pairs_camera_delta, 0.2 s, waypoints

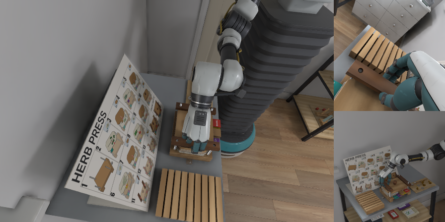R 97 105 547, -6 60 80, -13 79 -60, 22, tips 15 28 124, 23 65 125, 7 65 126, -10 43 56, -22 41 51. Base. Camera 608, 8 -59 -80

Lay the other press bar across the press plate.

position x=+0 y=+3 z=+5 rotation rx=+0.1 ry=+0.1 rz=+0.0 grip=-15 thumb thumb_x=+3 thumb_y=+25 thumb_z=-9 index index_x=-2 index_y=-14 index_z=-5 middle middle_x=-1 middle_y=-12 middle_z=-5 ring ring_x=+0 ring_y=-1 ring_z=+0 little little_x=+0 little_y=+0 little_z=+0 | base forward=+0 left=+0 turn_left=+0.0
